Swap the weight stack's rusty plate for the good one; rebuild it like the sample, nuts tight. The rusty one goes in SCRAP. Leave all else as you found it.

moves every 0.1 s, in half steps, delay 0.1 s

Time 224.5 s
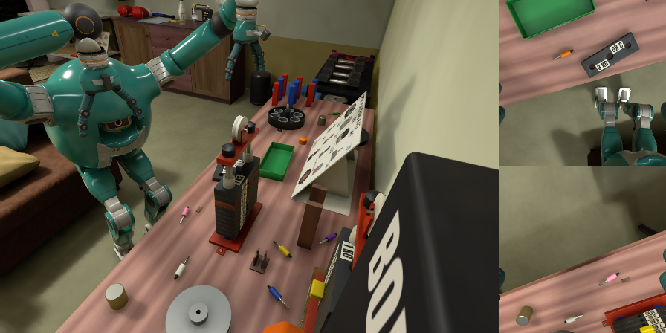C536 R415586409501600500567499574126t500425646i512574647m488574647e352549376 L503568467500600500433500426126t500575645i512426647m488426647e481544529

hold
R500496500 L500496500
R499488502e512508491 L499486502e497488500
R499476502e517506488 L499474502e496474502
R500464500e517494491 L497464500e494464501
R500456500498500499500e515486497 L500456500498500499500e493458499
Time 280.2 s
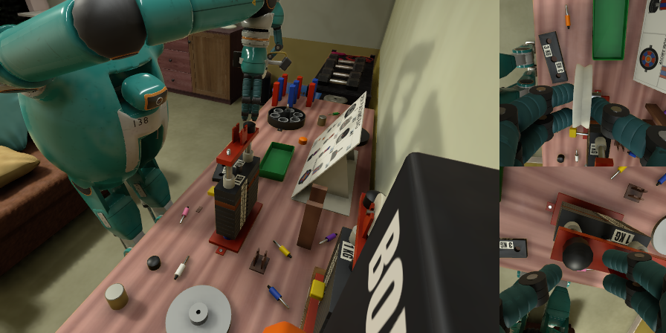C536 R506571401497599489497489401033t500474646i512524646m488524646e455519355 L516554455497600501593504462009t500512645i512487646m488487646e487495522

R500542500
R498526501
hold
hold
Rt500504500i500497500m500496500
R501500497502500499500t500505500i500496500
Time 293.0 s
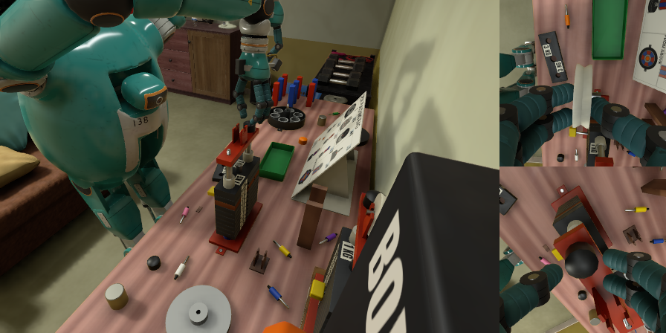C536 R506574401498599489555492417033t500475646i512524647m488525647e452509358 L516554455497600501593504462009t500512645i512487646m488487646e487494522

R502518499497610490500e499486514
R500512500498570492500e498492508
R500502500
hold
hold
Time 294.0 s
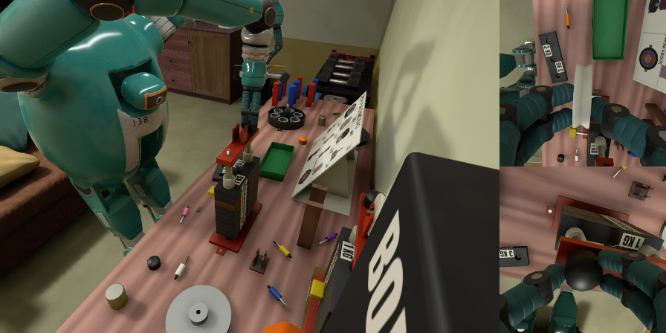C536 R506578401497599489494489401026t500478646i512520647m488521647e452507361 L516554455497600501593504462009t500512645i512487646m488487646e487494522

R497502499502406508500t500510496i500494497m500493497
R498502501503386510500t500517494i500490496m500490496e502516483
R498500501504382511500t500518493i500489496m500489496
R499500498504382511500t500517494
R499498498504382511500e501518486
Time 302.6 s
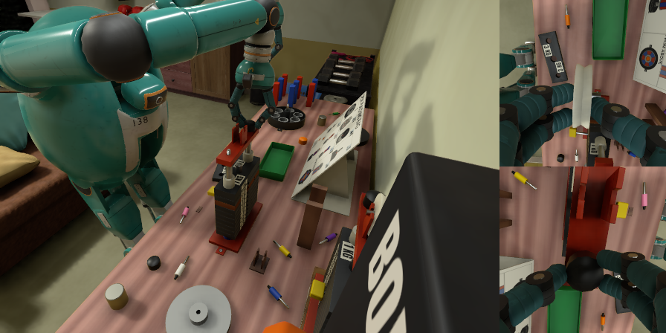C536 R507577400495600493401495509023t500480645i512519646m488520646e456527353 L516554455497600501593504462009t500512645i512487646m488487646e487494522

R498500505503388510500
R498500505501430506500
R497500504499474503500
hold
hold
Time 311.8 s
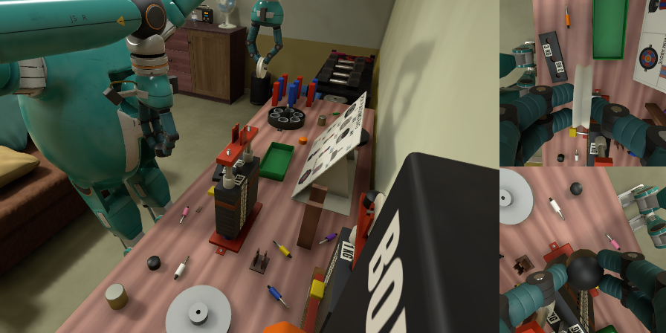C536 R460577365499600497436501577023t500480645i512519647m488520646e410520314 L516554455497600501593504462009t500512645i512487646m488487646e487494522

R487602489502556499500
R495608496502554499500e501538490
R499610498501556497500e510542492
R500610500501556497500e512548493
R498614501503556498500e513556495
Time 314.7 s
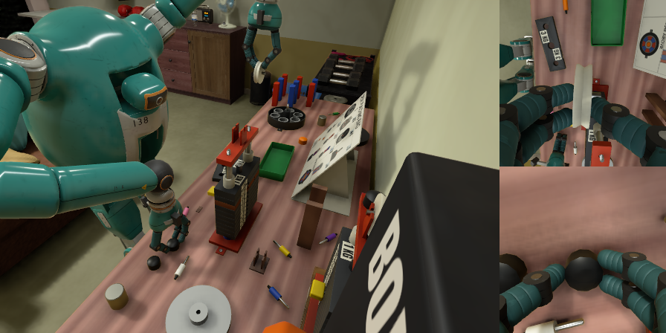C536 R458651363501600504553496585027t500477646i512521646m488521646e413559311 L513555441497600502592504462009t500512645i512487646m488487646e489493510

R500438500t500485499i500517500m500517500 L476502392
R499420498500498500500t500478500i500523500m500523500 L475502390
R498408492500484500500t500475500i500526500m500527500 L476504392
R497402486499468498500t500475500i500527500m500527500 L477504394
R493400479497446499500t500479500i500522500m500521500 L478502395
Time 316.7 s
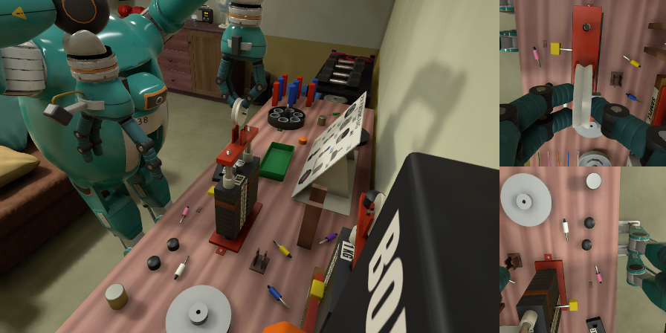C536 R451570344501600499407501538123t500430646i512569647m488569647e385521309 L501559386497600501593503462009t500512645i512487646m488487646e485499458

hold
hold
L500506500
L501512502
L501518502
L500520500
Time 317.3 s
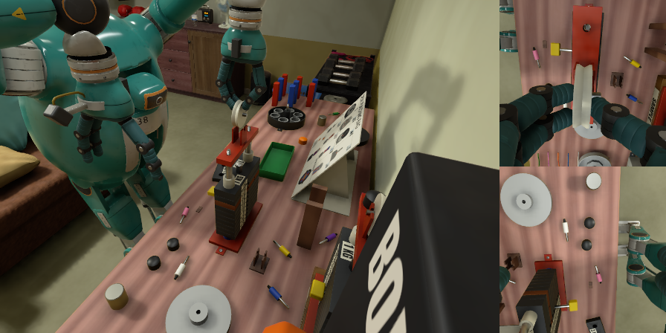C536 R451570344501600499407501537123t500430646i512569647m488569647e385521309 L501560386497600501593503462009t500512645i512487646m488487646e485499458

L500524500
L500526500
L500524500
L500522500e500502496
L500518500
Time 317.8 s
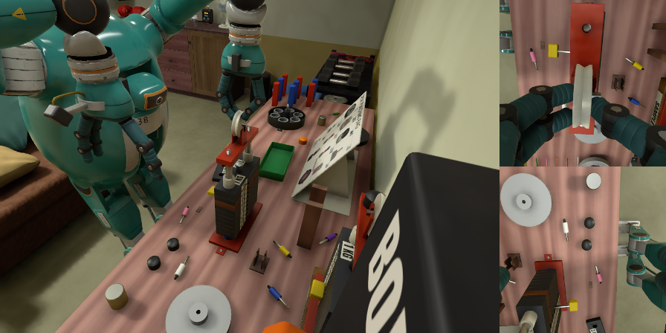C536 R451570344501600499407501538123t500430646i512569647m488569647e385521309 L501567386497600501593503462009t500512645i512487646m488487646e487501458

L500514500
hold
hold
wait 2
Lt500492497i500506498m500507498
L500498500t500501500i500501500m500501500
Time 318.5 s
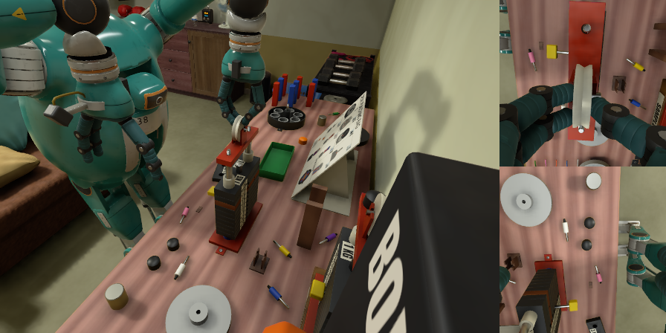C536 R451570344501600499407501538123t500430646i512569647m488569647e385521309 L501569386497600501593503462009t500513645i512487646m488487646e487502458

Lt500501500i500498500m500498500
Lt500502500i500497500m500497500
Lt500503500i500496500m500496500
Lt500509500i500493500m500493500
Lt500516500i500485500m500485500
Lt500515500i500486500m500486500
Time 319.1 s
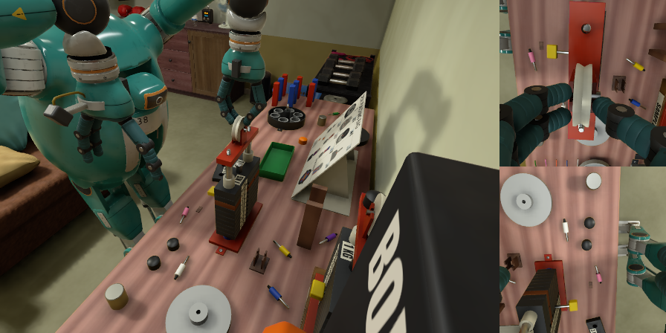C536 R451570344501600499407501538123t500430646i512569647m488569647e385521309 L501569386497600501593503462020t500518646i512482647m488482647e487502458

hold
L500502500
L500516500502500499500
L500534500501500497500
L500548500
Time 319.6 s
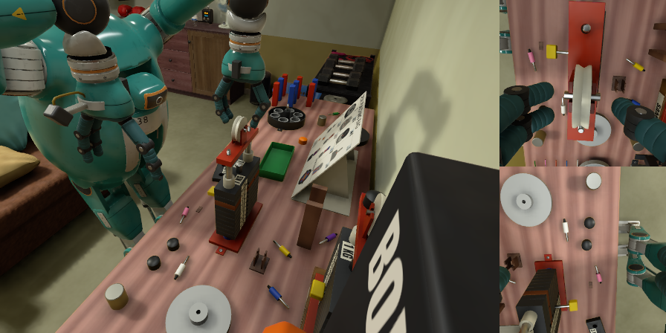C536 R451570344501600499407501538123t500430646i512569647m488569647e385521309 L501570386497600501593503462048t500533646i512468647m488468647e487502458

L500550500498500497500
L498548501
L499540503499500498500
L501524502
hold
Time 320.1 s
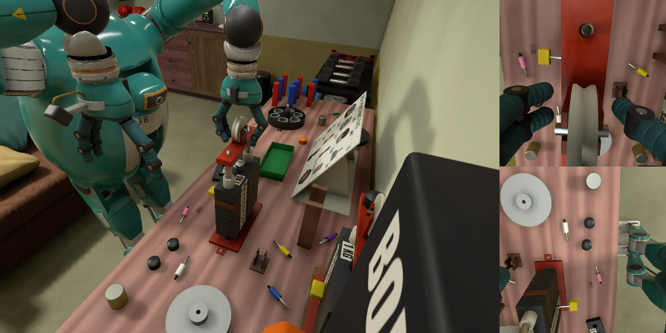C536 R451570344501600499407501538123t500430646i512569647m488569647e385521309 L501583387500600501593501462048t500533646i512468647m488468647e489506458

hold
hold
hold
hold
hold
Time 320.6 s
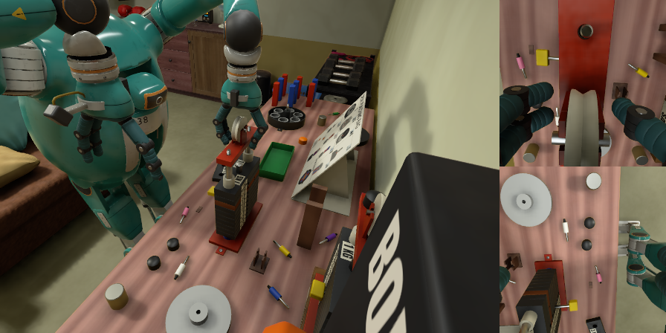C536 R451570344501600499407501538123t500430646i512569647m488569647e385521309 L501584387500600500593500462048t500533646i512468647m488468647e489506458

hold
Lt500494500i500505500m500505500
hold
Lt500494500i500505500m500505500
Lt500494500i500505500m500505500
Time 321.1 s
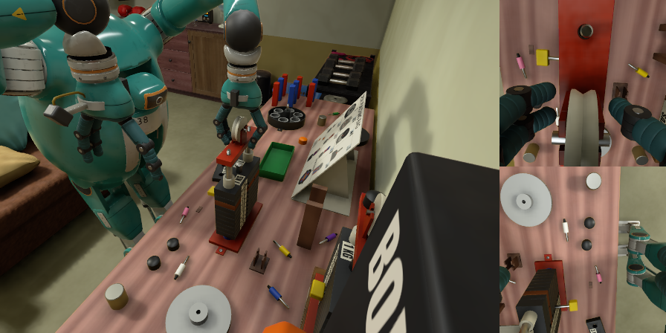C536 R451570344501600499407501538123t500430646i512569647m488569647e385521309 L501584387500600500593500462041t500529646i512471647m488471647e489506458

Lt500494500i500505500m500505500
Lt500494500i500505500m500505500
Lt500495498i500503499m500503499
Lt500485495i500510497m500511497
Lt500476490i500518494m500518494
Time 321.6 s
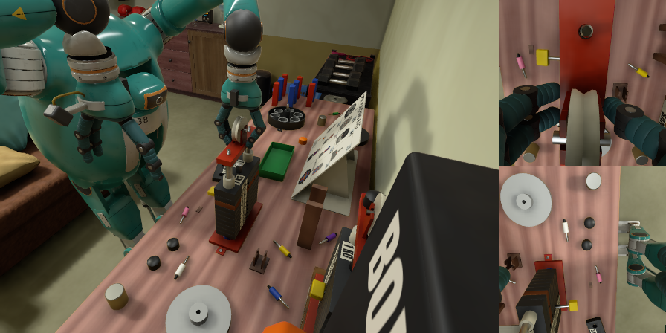C536 R451570344501600499407501538123t500430646i512569647m488569647e385521309 L501584387500600500593500462033t500524646i512475647m488475647e489506458

Lt500473487i500521492m500521492
L500496500t500473487i500522492m500522492
L500484500t500473488
L499474498t500474488
L497468499
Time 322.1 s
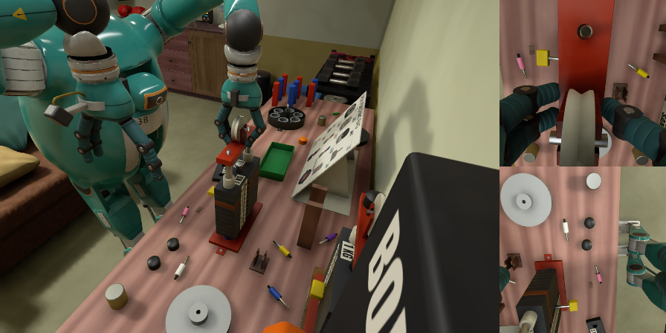C536 R451570344501600499407501538123t500430646i512569647m488569647e385521309 L501583387500600501593500462030t500522645i512475646m488475647e489506458

L500464500
L501458502
L501458506
L504464519
L506476536
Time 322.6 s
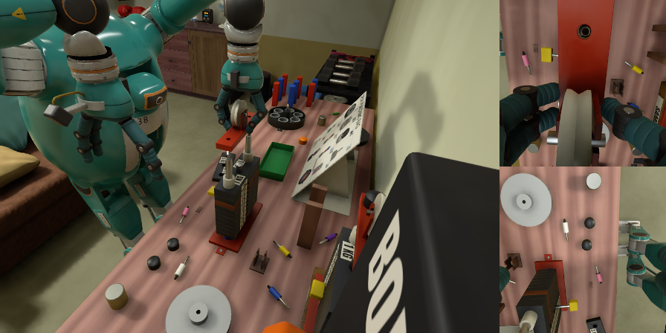C536 R451570344501600499407501538123t500430646i512569647m488569647e385521309 L501573387500600500593500462030t500522645i512475646m488475647e488502459

L513490559
L517496580e515474576
L521498596e514474591
L524498604500500500500
L525498605
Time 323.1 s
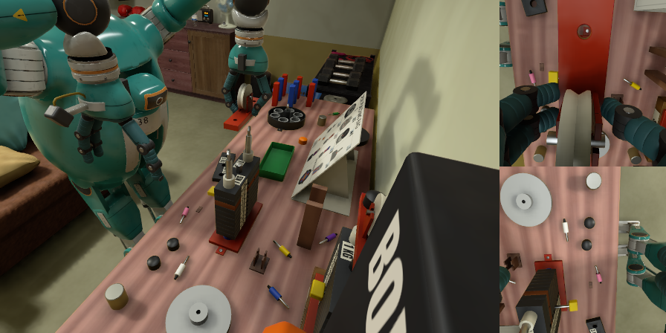C536 R451570344501600499407501538123t500430646i512569647m488569647e385521309 L505570405500600500593500462030t500522645i512475646m488475647e491496476

L523504606
L525510605
L524518604e498504591
L523528602
L522532600
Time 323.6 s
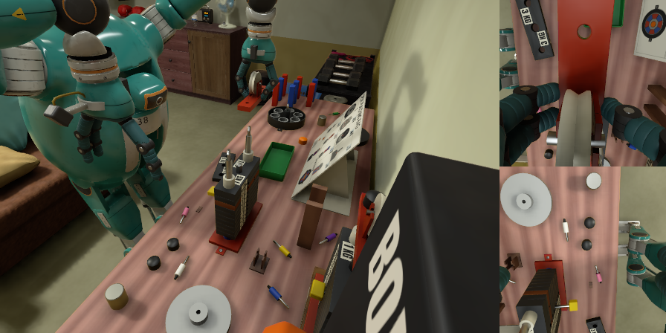C536 R451570344501600499407501538123t500430646i512569647m488569647e385521309 L512573433500600500593500462030t500522645i512475646m488475647e493495503

L522540597
L521542596
L521542596
L521542596e481526573
L521542596e476524568
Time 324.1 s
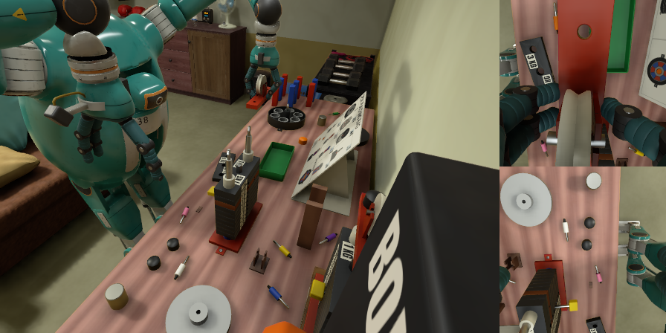C536 R451570344501600499407501538123t500430646i512569647m488569647e385521309 L517584460500600500593500462030t500522645i512475646m488476647e491503526

R498500501 L521542596
L522542597
L520544597e474544567
Re499492503 L521546596
L521552591
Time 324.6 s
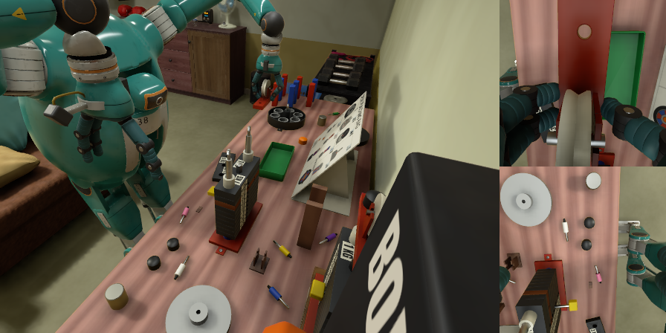C536 R450570344501600499407501538123t500430646i512569647m488569647e385521309 L523596487500600500592500462030t500522645i512475646m488476647e484512545

L520560581e480536541
L514578570
L512588555
L511592535
L505602520e527534487
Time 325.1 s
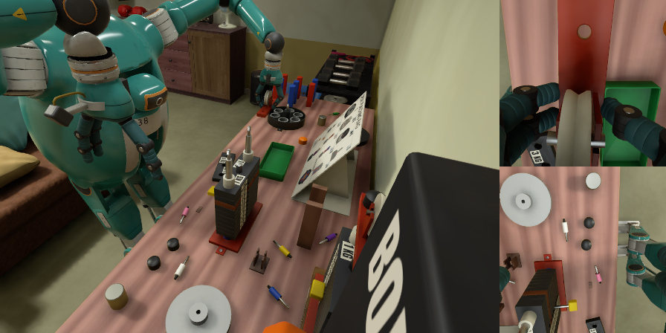C536 R451570344501600499407501537123t500430646i512569647m488569647e385520309 L528615507499600500593501462030t500522645i512475646m488476647e480522553

L501606506499498498500
L500606500
L500596500
L500572500
L500554500
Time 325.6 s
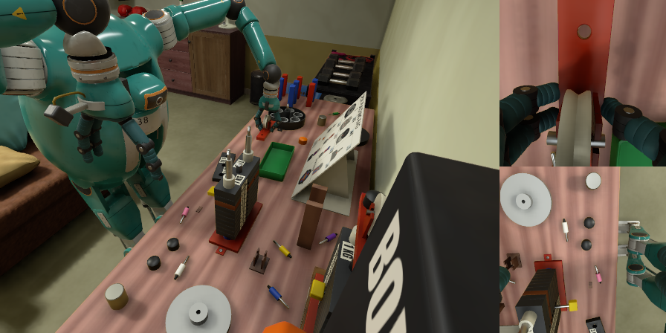C536 R451570344501600499407501538123t500430646i512569647m488569647e385520309 L528644510500600500593500463030t500522645i512475646m488476647e490532547

L499538498
L499524498
L502510499
hold
hold
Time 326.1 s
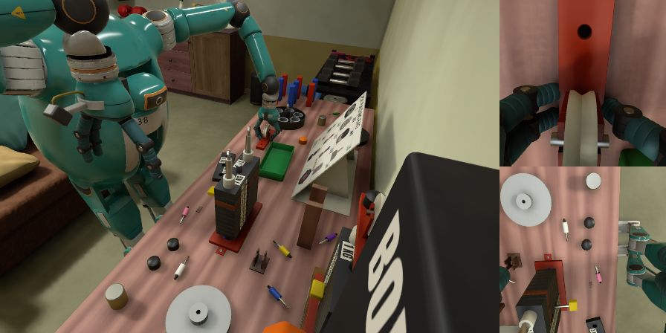C536 R450570344501600499407501538123t500430646i512569647m488569647e384520309 L529653510500600500593500463030t500522645i512476646m488476646e494537544

hold
R515500515 L497502502t500484494i500513496m500514496
R531500531 L497500502t500497500i500502500m500502500
R548502549 Lt500501500i500499500m500499500
R563504563 Lt500502500i500497500m500497500
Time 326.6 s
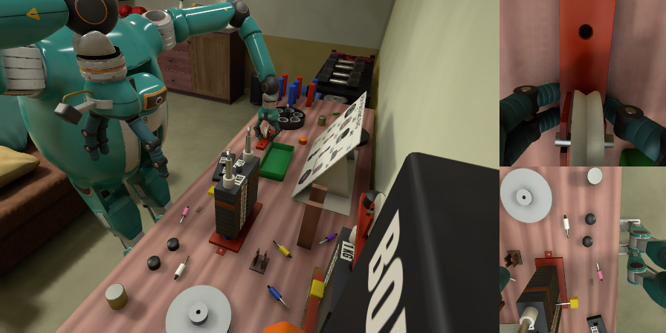C536 R453570347501600499407501538123t500430646i512569647m488569647e390520309 L528653510500600500593500463031t500524646i512476646m488476646e494537544

R573504574 L499500503t500503499i500496500m500496500
R576504579 L499496503t500506499i500494500m500494500
R576504579e603496541 L500482500t500515500i500486500m500486500
R575504577e598494548 L500464500t500521500i500479500m500480500
R575504577e593498556 L500440500t500525500i500474500m500475500e479464516
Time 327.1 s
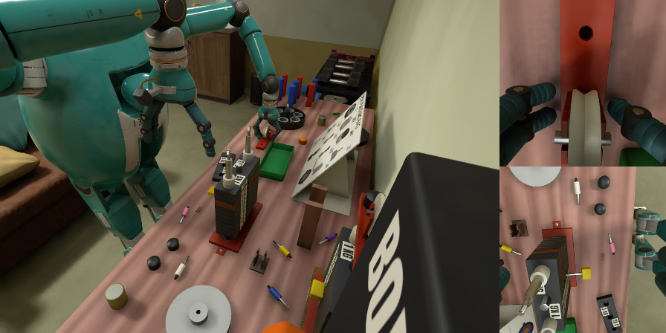C536 R473572366500600499407500538123t500430646i512569647m488569647e418521317 L528651510500600500593500463047t500532645i512468646m488468647e493537544

R572506576e588502559 L498420501t500526500i500474500m500473500
R567502570e574502559 L500404500t500521501i500478500m500478500
R556510558e559504552 L498406501t500513500m500486499
R541512541 L501408497t500508499
R525526525 L495422496
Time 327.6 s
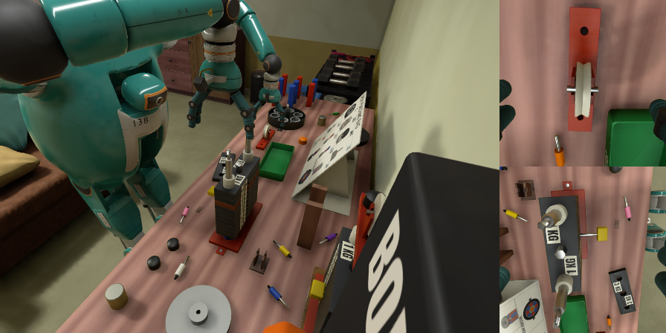C536 R491573386500600499407500538123t500430646i512569647m488569647e440521332 L529630510501600499593499463118t500567646i512432647m488433647e484526551

R513546511 L493428488t500502500
R504568503 L490430483500504500500
R499590498 L485436474500520500500
R500598500 L481440467500540500500
R500590500e507540496 L478444460503564501500
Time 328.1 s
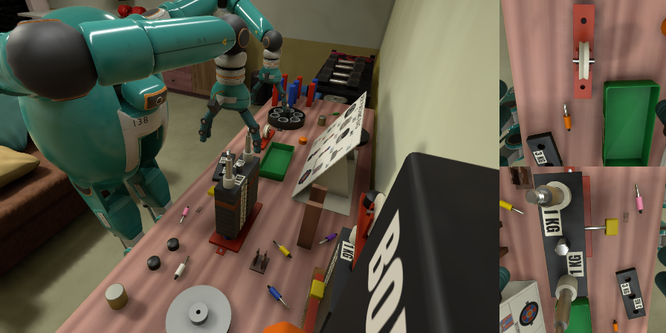C536 R495588389500600499407500538123t500430646i512569647m488569647e444528334 L526610506501600499590499457123t500570646i512430647m488431646e478522556

R500572500 L475450455503584501500
R499556498 L471456448500592500500e506484485
R498542501 L470462446500592500500e511482482
R498522501 L469466444500592500500e514484481
R500508500 L468468442500592500500e517486477
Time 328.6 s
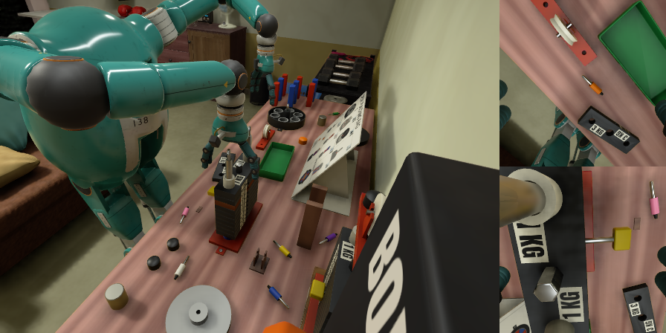C536 R495606389500600500407500538123t500430646i512569647m488569647e446537334 L519597494501600500537500407123t500570646i512430647m488431646e478518553

L467466445500592500500e517484477
L468466442501594502500e519484473
L469466444501592502500e520482470
L469468444500592500500e520480466
L469466444500592500500
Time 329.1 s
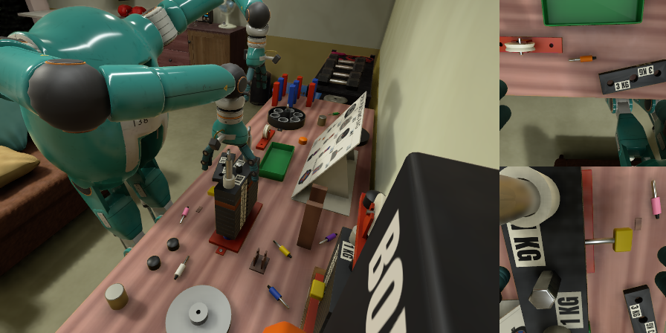C536 R495607389500600500407501538123t500430646i512569647m488569647e446538334 L510588478500600500453500412123t500570646i512430647m488431646e484514546

L466466443500592500500
L466466443500592500500
L469466444500592500500
L469466444501592502500e520482454
L470468446500590500500e516480455
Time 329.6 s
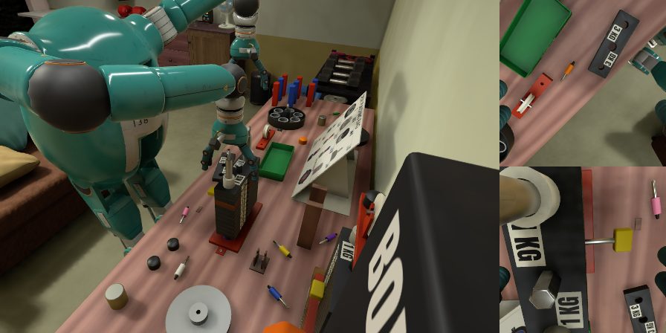C536 R495607389500600500407501538123t500430646i512569647m488569647e446538334 L501578463501600500402501480123t500570646i512430647m488431646e489509536

L475474455500574500500e511480462
L480480465500552500500e508486470
L489488481498528501500e507500484
Le502502499
hold
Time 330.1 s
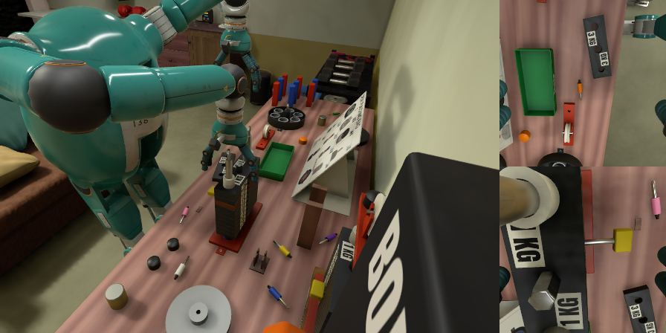C536 R495607389500600500407501538123t500430646i512569647m488569647e446538334 L495572452501600500407501538123t500570646i512430647m488431646e492506526

hold
Rt500506500i500494500m500493500
Rt500509501i500485503m500484503
Rt500509501i500474504m500475504
Rt500509500i500475502m500475502
